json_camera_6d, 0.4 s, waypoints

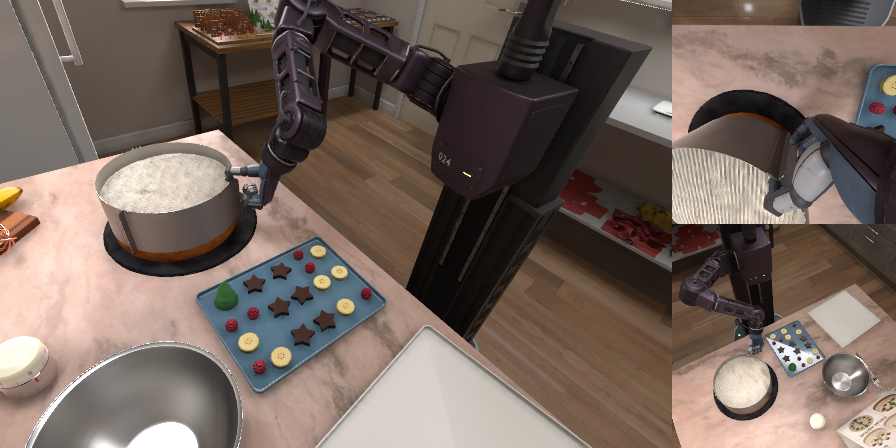R -202 -66 692, -97 18 16, 24 73 64, 28, tips 14 14 93, 13 72 89, 5 38 53, -9 35 47, -18 35 43. Base. Camera 527, 11 -75 -66
{"arm": {"position": [-0.202, -0.066, 0.692], "rotation": [-0.002, -0.660, 0.751, 0.242, 0.728, 0.641], "gripper": 0.028, "thumb": [0.014, 0.014, 0.093], "index": [0.013, 0.072, 0.089], "middle": [0.005, 0.038, 0.053], "ring": [-0.009, 0.035, 0.047], "little": [-0.018, 0.035, 0.043]}, "base": [0.000, 0.000, 0.000]}

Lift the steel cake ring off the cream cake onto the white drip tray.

{"arm": {"position": [-0.199, -0.075, 0.683], "rotation": [-0.009, -0.661, 0.750, 0.224, 0.730, 0.646], "gripper": 0.013, "thumb": [0.014, 0.020, 0.089], "index": [0.014, 0.060, 0.090], "middle": [0.005, 0.038, 0.053], "ring": [-0.009, 0.035, 0.047], "little": [-0.018, 0.034, 0.044]}, "base": [0.000, 0.000, 0.000]}
